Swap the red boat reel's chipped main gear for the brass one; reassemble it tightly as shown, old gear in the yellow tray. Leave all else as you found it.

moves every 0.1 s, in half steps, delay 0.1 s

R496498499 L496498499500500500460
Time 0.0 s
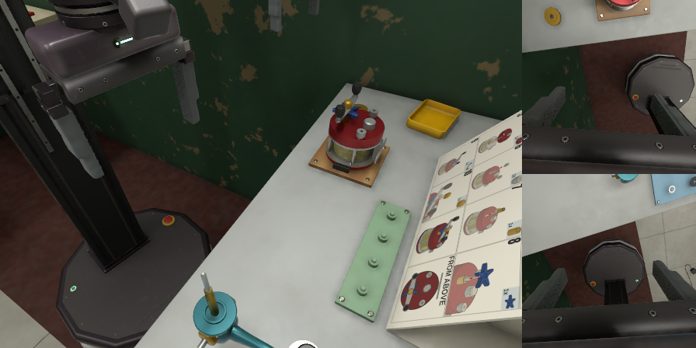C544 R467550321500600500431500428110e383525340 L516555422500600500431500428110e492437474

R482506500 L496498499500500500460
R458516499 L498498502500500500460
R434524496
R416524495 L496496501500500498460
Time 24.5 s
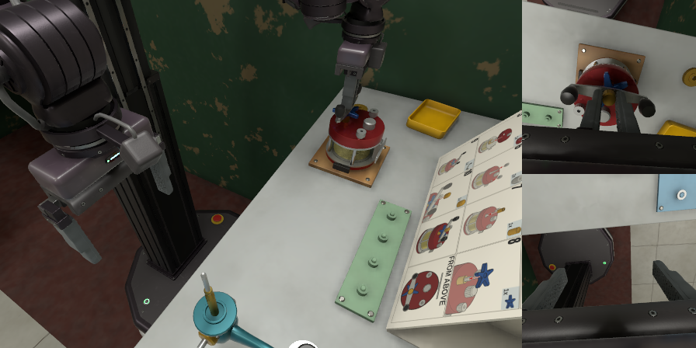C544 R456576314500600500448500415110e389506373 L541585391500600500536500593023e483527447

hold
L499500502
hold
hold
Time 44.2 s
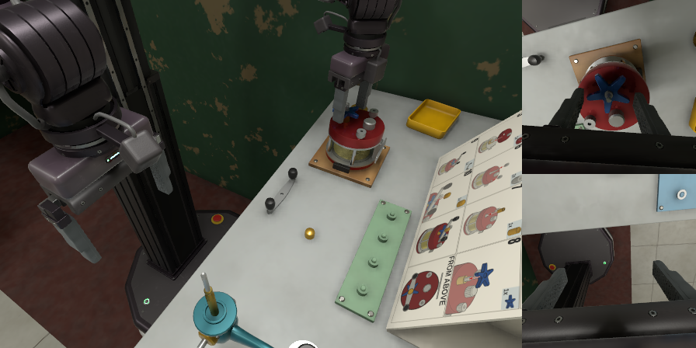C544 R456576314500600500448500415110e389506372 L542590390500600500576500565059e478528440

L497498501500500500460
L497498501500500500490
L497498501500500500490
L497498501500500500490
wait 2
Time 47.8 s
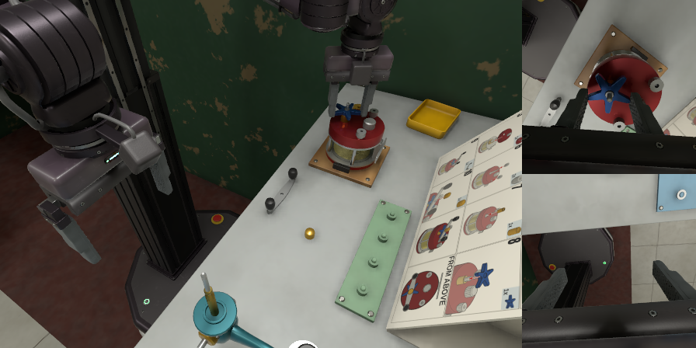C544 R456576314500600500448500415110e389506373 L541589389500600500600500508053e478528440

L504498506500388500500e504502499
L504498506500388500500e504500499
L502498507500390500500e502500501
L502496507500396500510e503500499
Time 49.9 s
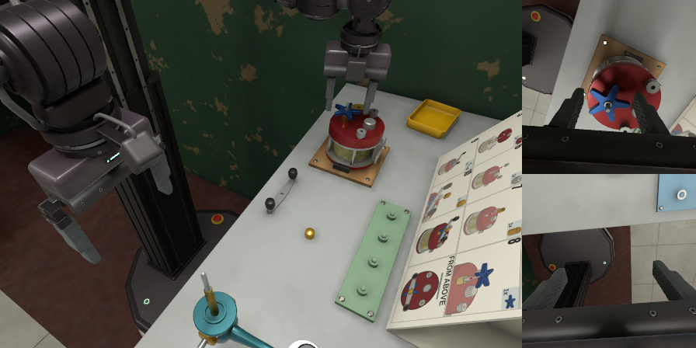C544 R456576314500600500448500415110e389506373 L541589393500600500591500458063e471526446

L501498496500610500500
L501498496500610500500
L502500494500610500500
L500500494500610500500
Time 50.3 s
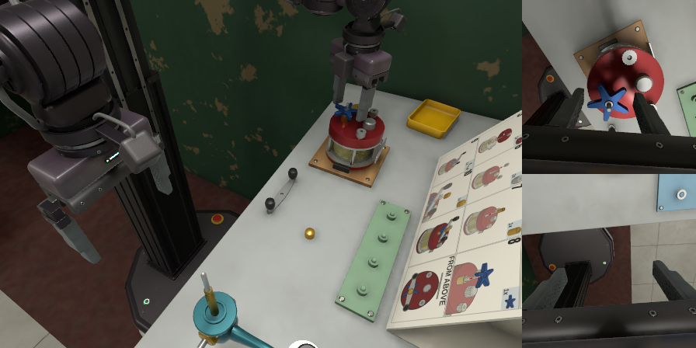C544 R456576314500600500448500415110e389506372 L542589392500600500537500407063e470525446

L499498496500610500500
L498498495500610500500
L496500494500610500500
L493500495500610500500
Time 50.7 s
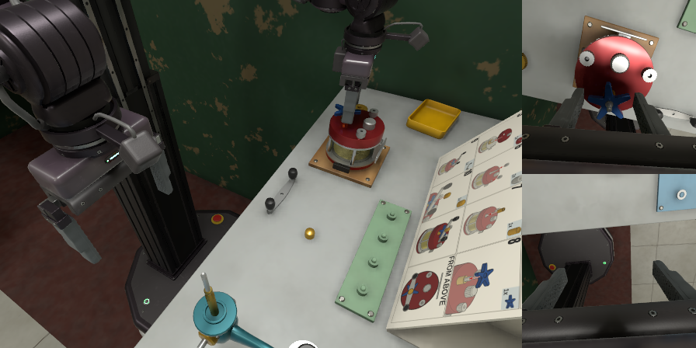C544 R456576314500600500448500415110e389506372 L542589390500600500445500417063e471526445

L492498497500610500500
L492498497500612500500
L492500499500612500500e516506484
L493500502500610500500
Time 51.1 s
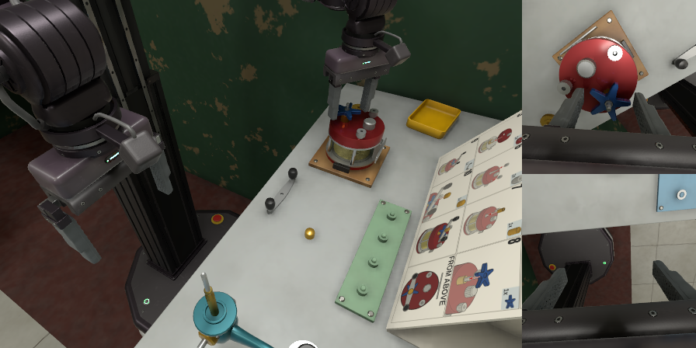C544 R456576314500600500448500415110e389506372 L541589390500600500403500478063e472526444

L493500502500610500500
L493498502500610500500
L494498506502610501500e507502492
L494500506502610501500e499500497
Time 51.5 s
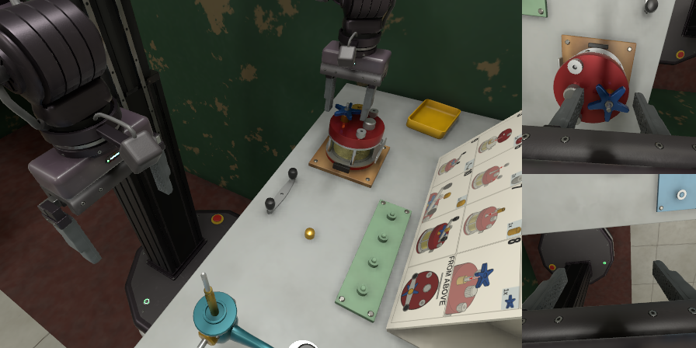C544 R456576314500600500448500415110e389506373 L540589390500600499420501559063e477528441

L494500506500610500500e497500501
L495498507500612500500e495500502
L497498508500612500500e495498502
L500500506500610500500e495498502
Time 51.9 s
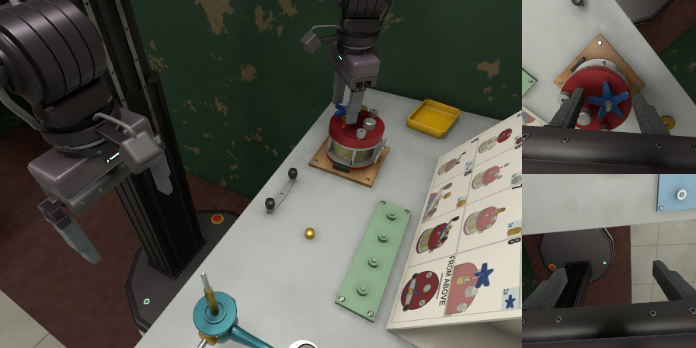C544 R456576314500600500448500415110e389506373 L539589391500600500493500600063e476528441

L502500507500610500500e497500501
L502498507500604500460e501500498
L501498503498564499460
L498498499498520499460
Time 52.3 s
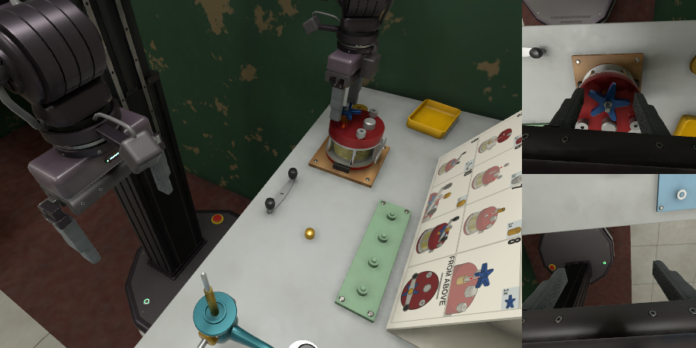C544 R456576314500600500448500415110e389506373 L539589393500600500569500572063e476527441

L497498501500502500500
hold
L499500502500500500490
L499500502500500500490
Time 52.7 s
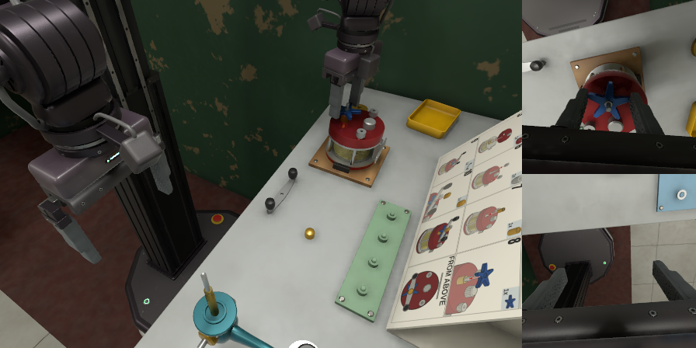C544 R456576314500600500448500415110e389506372 L539589392500600499575500566053e476527441

L499500502500500500490
L497500501500500500490
hold
hold
hold
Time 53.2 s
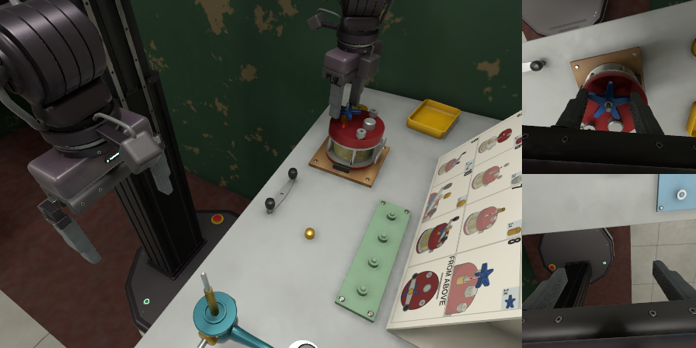C544 R456576314500600500448500415110e389506372 L539589392500600499575500566053e476527441

hold
L496500499500452500500
L495500496500404500500
L496500494500390500500
L498500495500388500500
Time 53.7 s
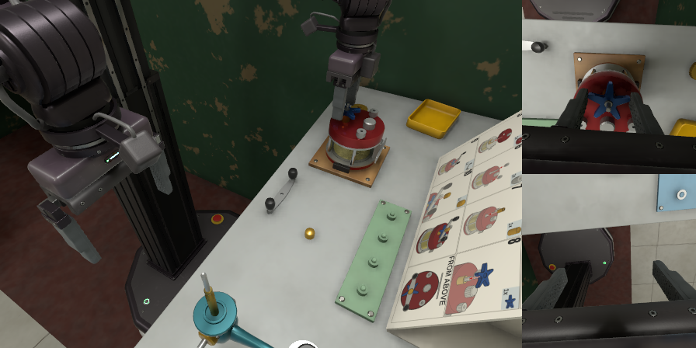C544 R456576315500600500448500415110e389506372 L539589392500600500538500593053e473527443

L498500495500388500500
L500500494499388502500
L502500494499388502500
L502500494500388500500
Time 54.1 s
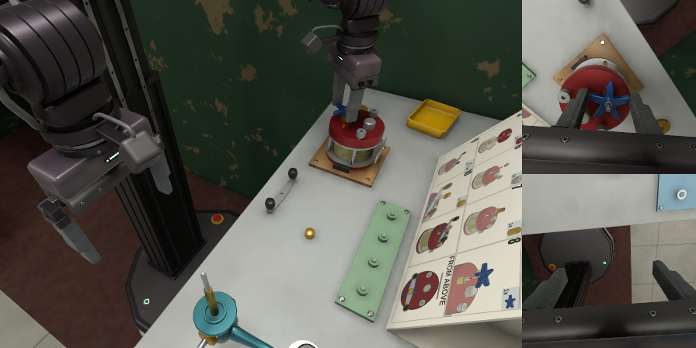C544 R456576314500600500448500415110e389506373 L539589391500600500464500593053e471526445

L503500497500388500500
L505500498500390500500
L504500499500390500500
L504500499500388500500
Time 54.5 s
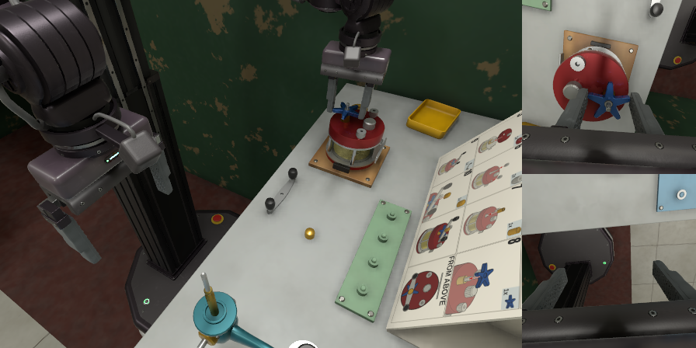C544 R456576314500600500448500415110e389506373 L540589390500600500403500523053e470526446

L506500502500388500500
L506498502500390500500
L505498504500390500500
L504498506498390499500
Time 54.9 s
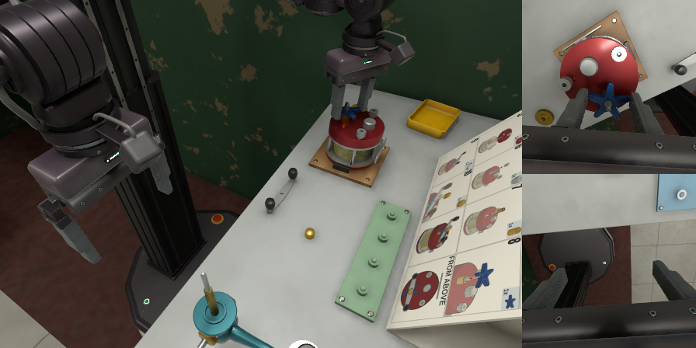C544 R456576314500600500448500415110e389506372 L541589390500600500414500449053e471526446

L502498505498390499500
L502498507500390500500
L500498506500390500500
L499498508498388499500
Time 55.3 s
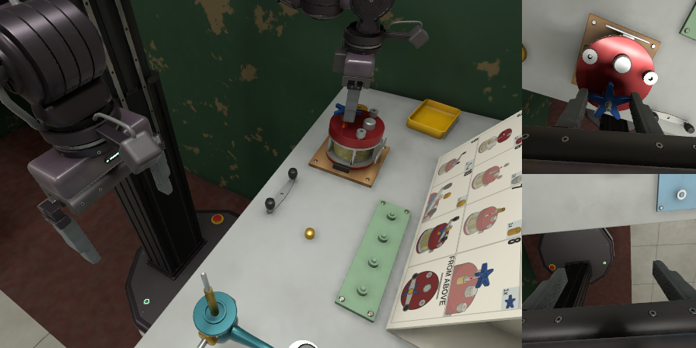C544 R456576314500600500448500415110e389506373 L542589391500600500482500402053e473526445

L497498508500390500500
L495498507500390500500e518506485
L495498507498388499500e517506483
L494498504500390500500e513506488
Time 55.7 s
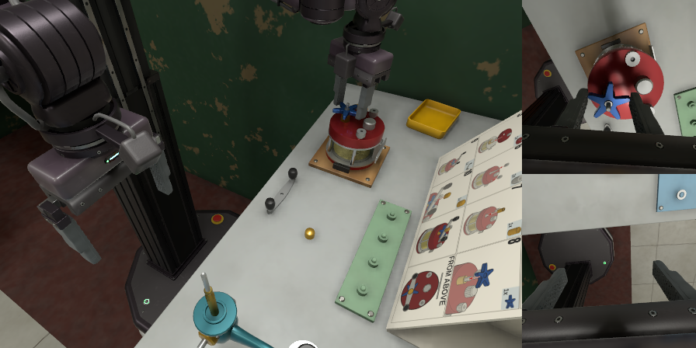C544 R456576314500600500448500415110e389506373 L542589392500600500563500422053e476527443

L492498504500390500500e505502493
L493498502500388500500e496500499
L493498502500388500500e496500505
L492498499500390500500e494500504
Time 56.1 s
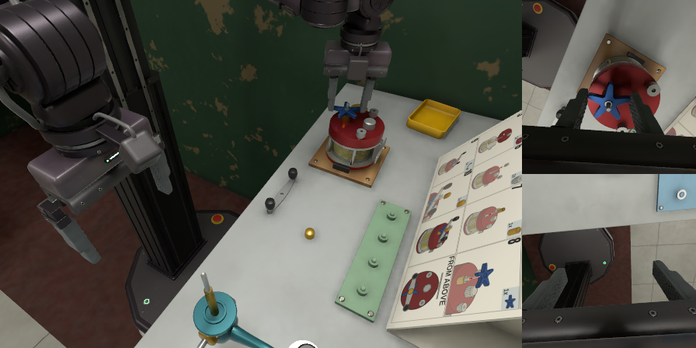C544 R456576314500600500448500415110e389506373 L541589393500600500600500498053e477527442

L492498497500390500500e501500504
L494498498500388500500e501500503
L495498496500388500500e504500501
L495498496500396500510e504502499
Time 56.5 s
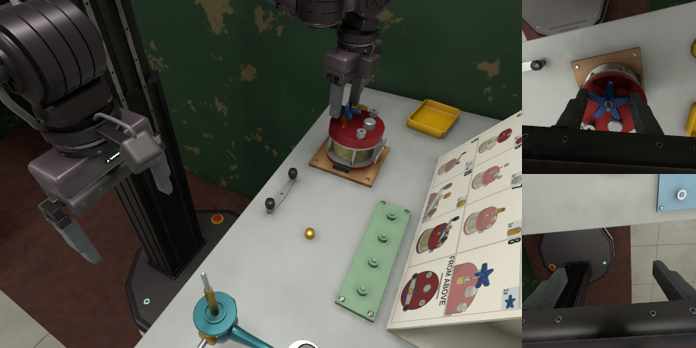C544 R456576314500600500448500415110e389506373 L539589392500600500559500581053e477527442

L497498497500438500500
L498498499500480500500
hold
hold
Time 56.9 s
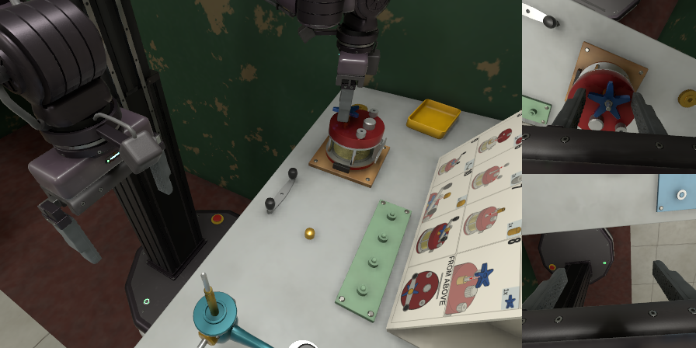C544 R456576314500600500448500415110e389506373 L539589392500600500523500597063e478528442

hold
L510500497500548500500
L520500492500596500500
L512500491500610500500
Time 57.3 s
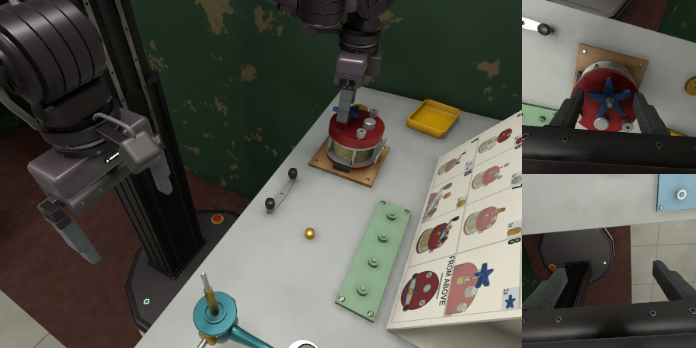C544 R456576314500600500448500415110e389506373 L541589391500600500547500588063e478528442

L499500496500612500500
L492498497498612499500
L492498499498610499500
L491498501498610499500
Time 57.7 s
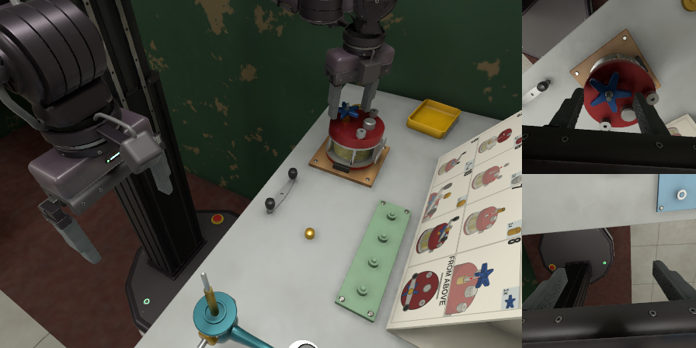C544 R456576314500600500448500415110e389506373 L541589390500600500598500521063e476527444

L493498502498610499500
L493500502500610500500
L492500504500610500500
L494500506498610499500
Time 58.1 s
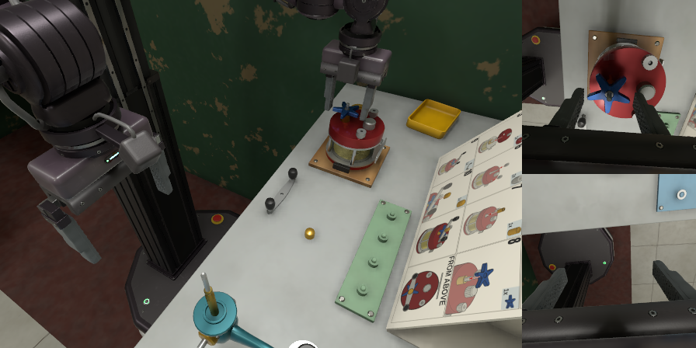C544 R456576314500600500448500415110e389506373 L540589390500600500579500439063e472526447

L496498505498610499500
L495498507500612500500
L497500508500612500500
L500500506500610500500
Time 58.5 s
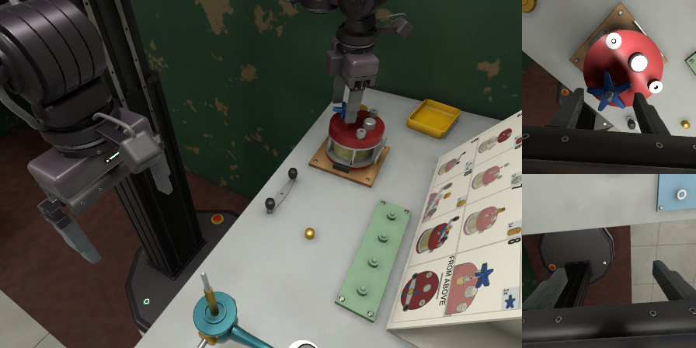C544 R456576314500600500448500415110e389506373 L539589391500600500494500400063e468525447

L502500507500610500500
L502500507500610500500
L502498505500610500500
L505498504500612500500
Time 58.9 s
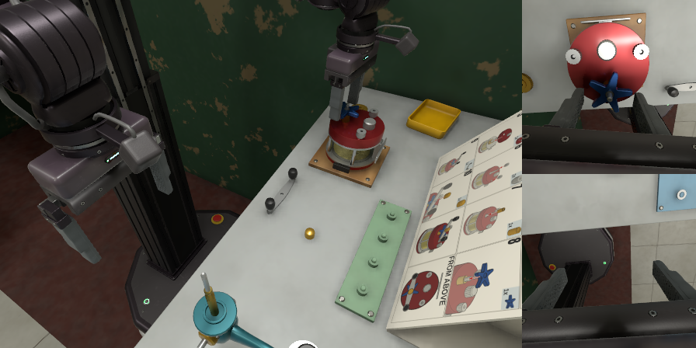C544 R456576314500600500448500415110e389506373 L539589392500600500427500431063e468525446

L505500504500612500500
L504500501500610500500e523508483
L504498499500610500500
L504500499500610500500
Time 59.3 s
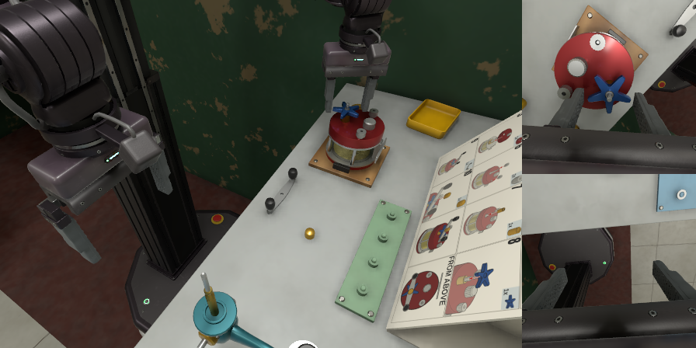C544 R456576314500600500448500415110e389506373 L541589393500600500401500511063e472526443

L503500497500610500500
L503498497500610500500e520506486
L503500497500610500500e510504491
L501500496500612500500e503502497
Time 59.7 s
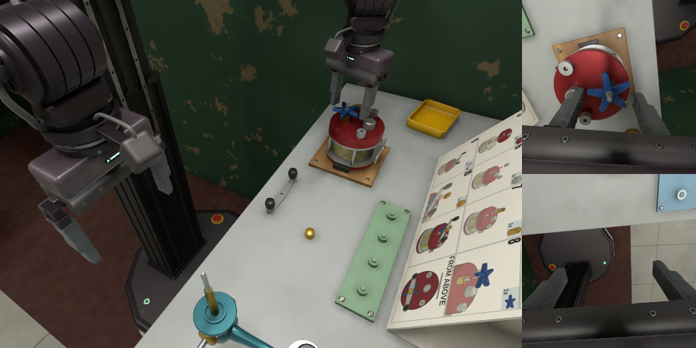C544 R456576314500600500448500415110e389506373 L542589392500600500444500583063e477528440

L500498494500612500500e503500497
L498498493500610500500e503500499
L498500495500612500500e504502499
L495500496500612500500e504502501
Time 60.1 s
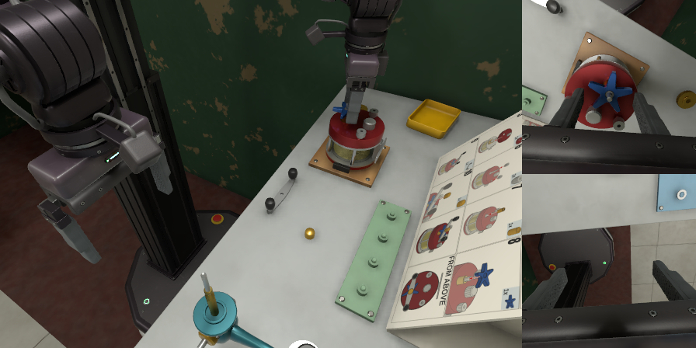C544 R456576314500600500448500415110e389506372 L542589391500600500526500597063e478528439

L495498496500604500460e499502502
L495498496500564500460
L496498499498522499460
hold
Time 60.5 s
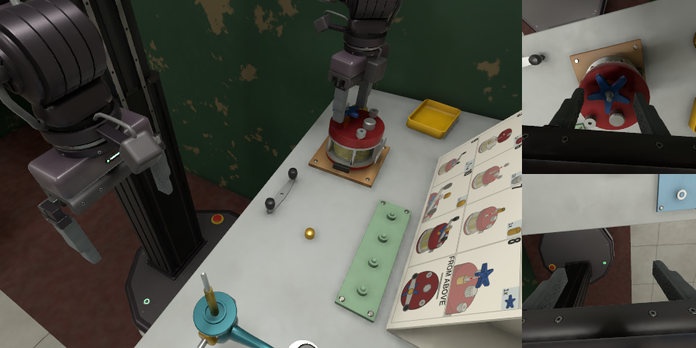C544 R456576314500600500448500415110e389506372 L542589390500600500577500564063e478528438

hold
L497500501500498500460
L497500501500500500490
L497500501500500500490
L497500501500500500490
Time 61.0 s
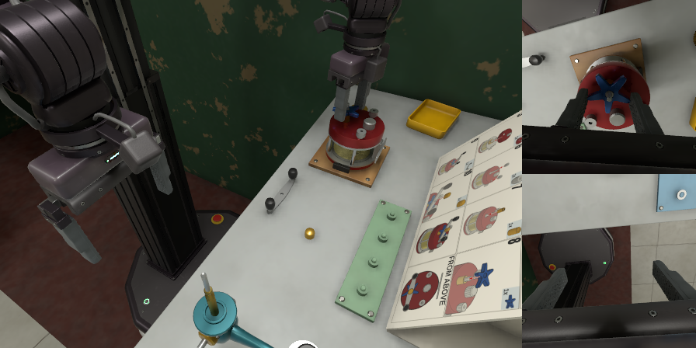C544 R456576314500600500448500415110e389506373 L542589390500600500577500564053e478528439

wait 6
L501500504500452500500
L502498507500404500500
L502498507500388500500
L499498508500386500500
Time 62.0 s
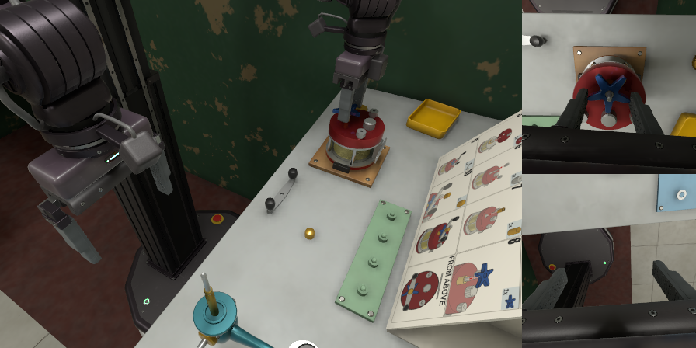C544 R456576314500600500448500415110e389506372 L542589390500600500550500587053e476528440

L497498508500386500500
L497498508500388500500
L495498507500388500500
L494498506500388500500
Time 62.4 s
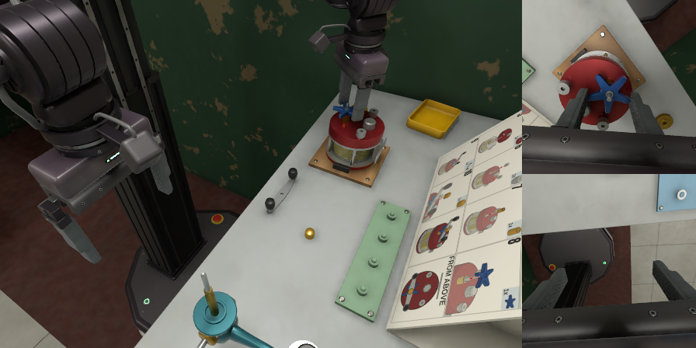C544 R456576314500600500448500415110e389506372 L542589392500600500466500594053e472526443

L494498504500388500500
L492498504500388500500
L493498502500388500500
L493498502500388500500
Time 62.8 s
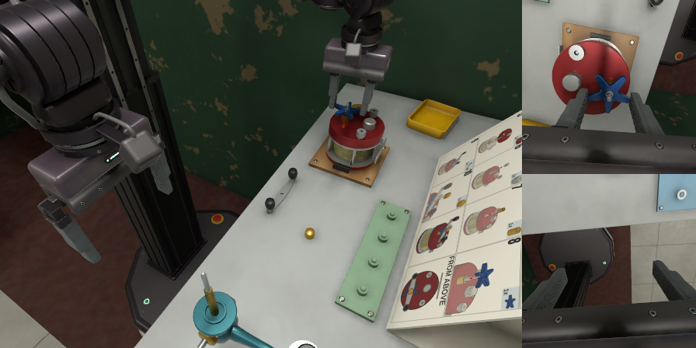C544 R456576314500600500448500415110e389506372 L541589393500600500403500524053e469525447

L492498499498388499500
L492498497498388499500
L495496496500390500500
L495496496500390500500
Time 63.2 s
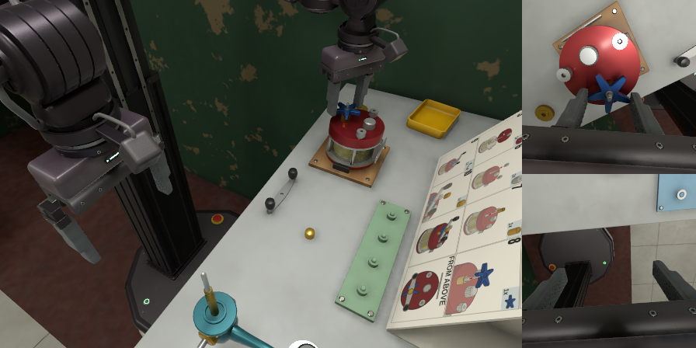C544 R456576314500600500448500415110e389506373 L540589393500600500413500450053e469525448

L496496494498388499500
L498496495498388499500
L500496494500390500500
L500496494500390500500
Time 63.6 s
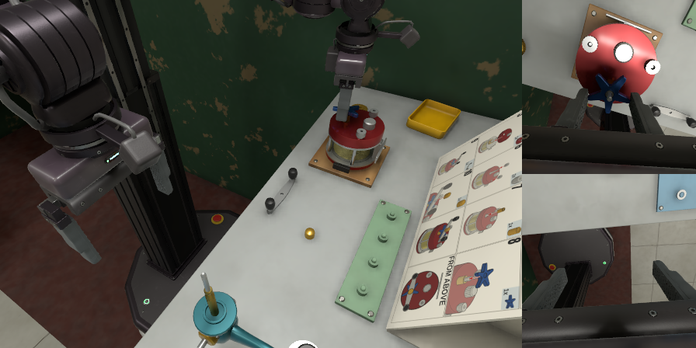C544 R456576314500600500448500415110e389506373 L539589392500600500481500402053e471525447

L502496494499388497500e525508483
L504496495499388497500
L503496497500388500500
L505496498498390499500
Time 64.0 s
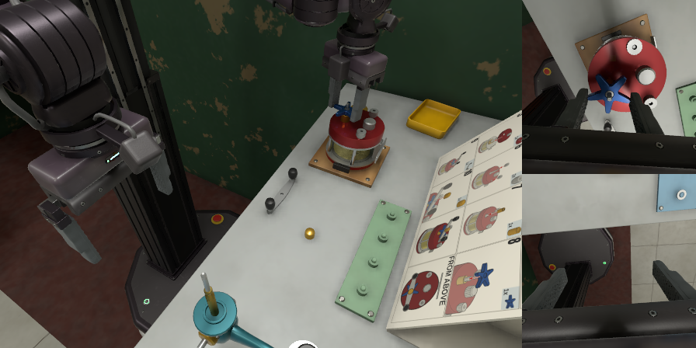C544 R456576314500600500448500415110e389506373 L539589390500600500563500422053e476527444

L504496499498390499500e512502491
L504496499500390500500e509502503
L506498502500390500500e508500501
L506498502500388500500e503500497
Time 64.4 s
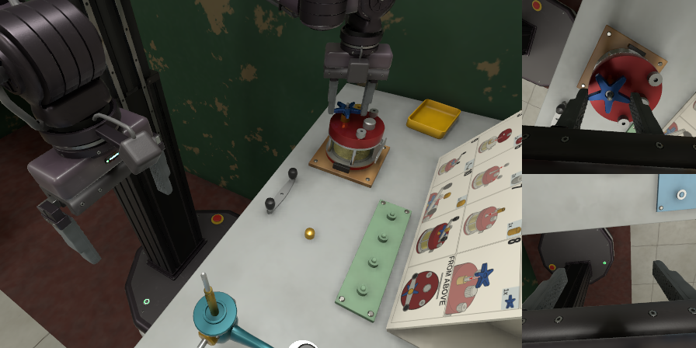C544 R456576314500600500448500415110e389506373 L541588389500600500600500507053e480528442

L505498504500388500500e502500501
L504498506500388500500e502500501
L502498507500388500500e502500501
L500498506500396500500
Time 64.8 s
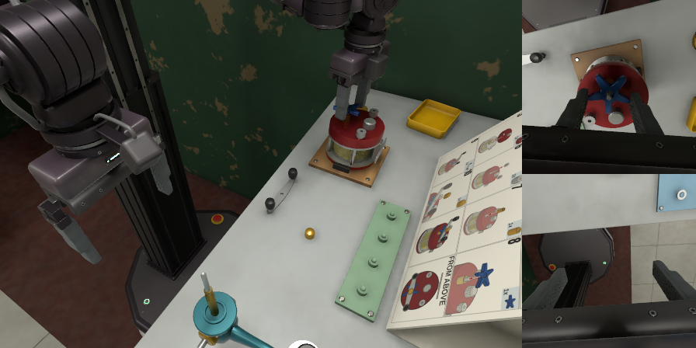C544 R456576314500600500448500415110e389506373 L542588390500600500567500574053e480528442

L501498504500436500500e504500499
hold
L497500501501498498500
L497498501
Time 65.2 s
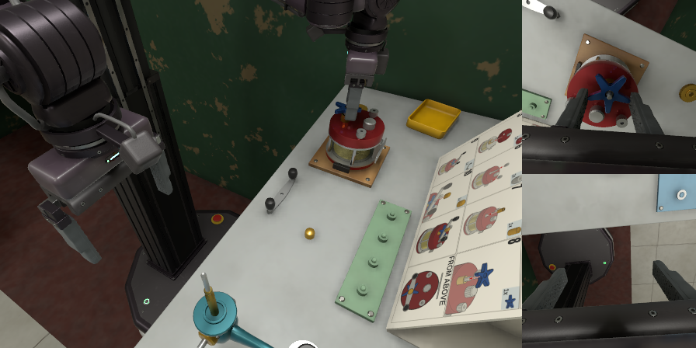C544 R456576314500600500448500415110e389506373 L542588391500600500523500597053e481528441

L497498501500500500500
hold
L499498502500504500500
L499488502500522500500
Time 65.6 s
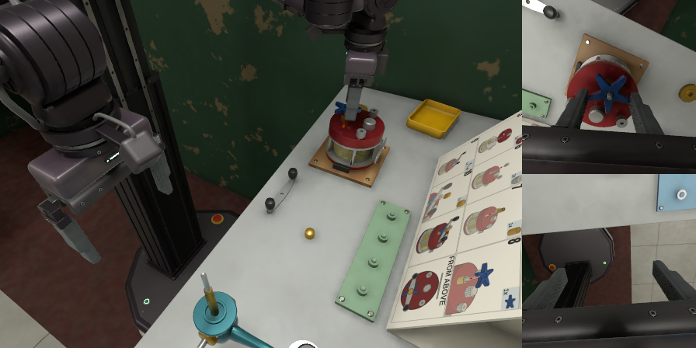C544 R456576314500600500448500415110e389506373 L542588391500600500523500597053e481528442

L497478501500542500500
L497470501500560500500
L504470501500574500500
L527480501500578500500
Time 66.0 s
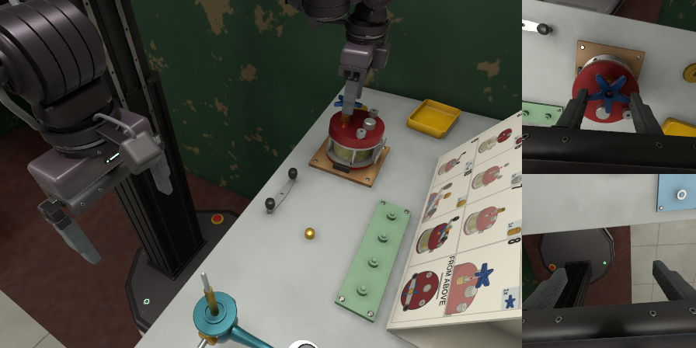C544 R456576314500600500448500415110e389506373 L542584391500600500551499586053e484527448

L552494502499578502500
L577510499499580502500
L591522500498580499500
L595534502499580497500
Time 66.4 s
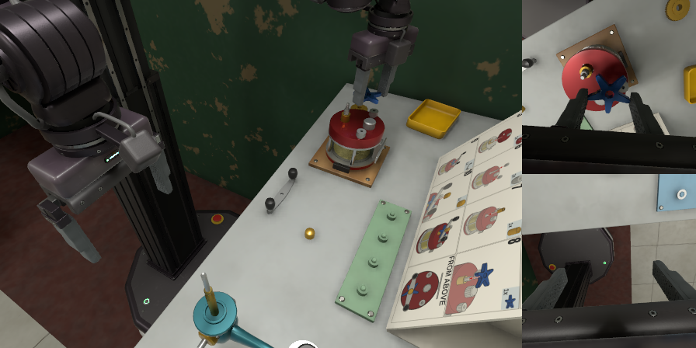C544 R456576315500600500448500415110e389506373 L553583391499600500591501541053e486528442

L590546502499578497500
L580558503499578497500
L570570501499580497500
L554582502499580497500
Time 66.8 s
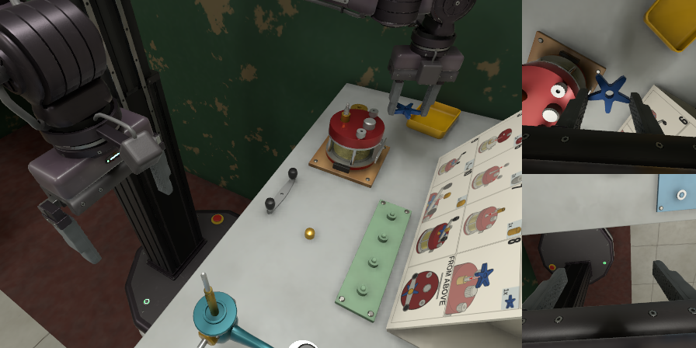C544 R456576314500600500448500415110e389506373 L573593391499600500598501481053e493529427

L536584500499578497500
L519570500499566497500
L508552503501550498500
L501536504501526498500
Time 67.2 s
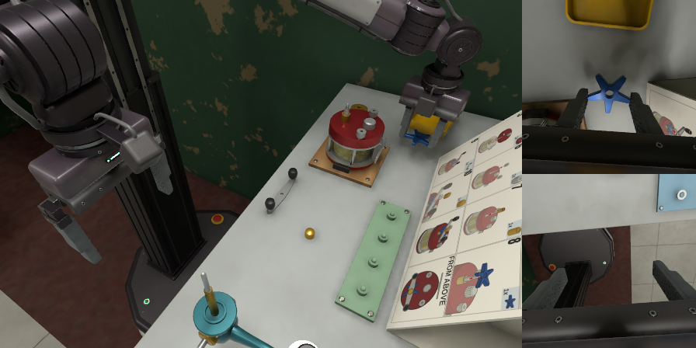C544 R456576314500600500448500415110e389506373 L582611391500600500571500430053e503527423

L499522502
L498512499500502500500
L500506500500500500510
L499502502
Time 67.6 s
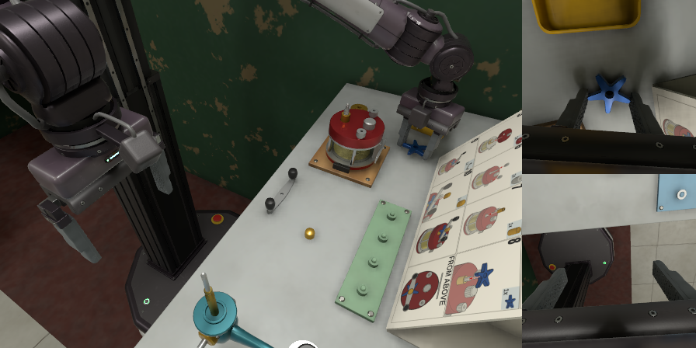C544 R456576315500600500448500415110e389506373 L583617391500600500562500422053e506526423

hold
L497500501
hold
hold
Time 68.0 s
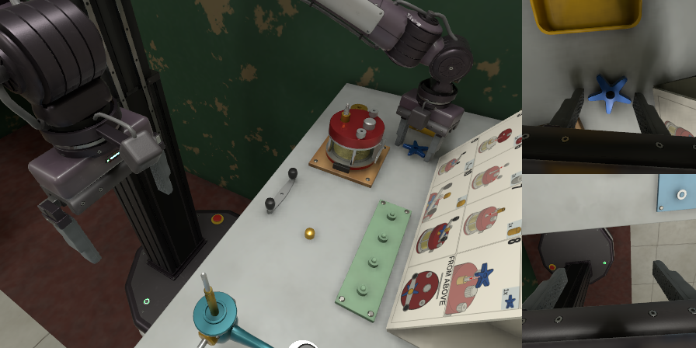C544 R456576314500600500448500415110e389506373 L583617391500600500563500422063e506526423

L498482499
L498464499500500500467
L496448501
L489438502500498500500
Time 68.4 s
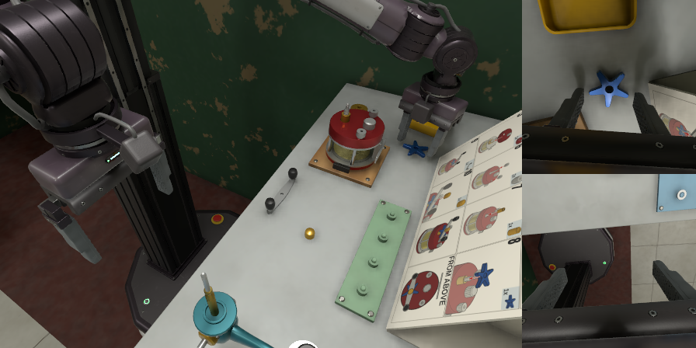C544 R456576314500600500448500415110e389506373 L583612391500600500563500422063e504526424

L472426501500494500500
L453418500500494500500
L436424501500494500500
L423436501500494500500
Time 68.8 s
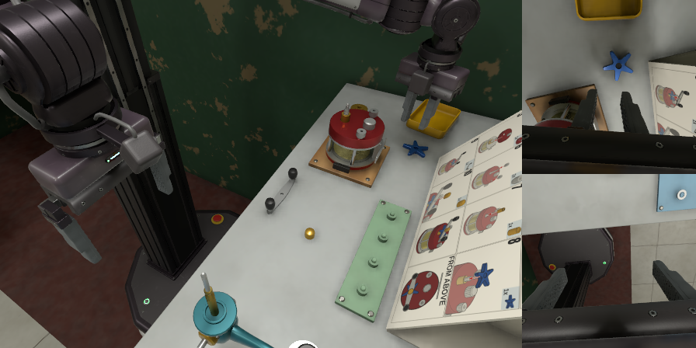C544 R456576314500600500448500415110e389506373 L575595391501600500565499424030e495528428

L413446501502494501500
L408454502501494503500
L406462501499494502500
L408470502500494500500
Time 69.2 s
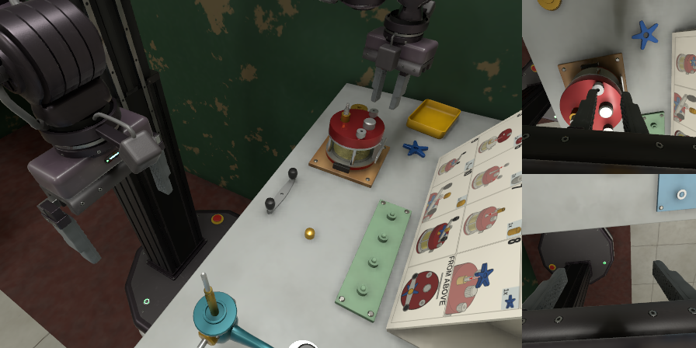C544 R456576314500600500448500415110e389506373 L556584391500600500569499427030e481528438

L421488502502494501500
L440508502501492503500
L468528501499492502500
L489538500500494500500
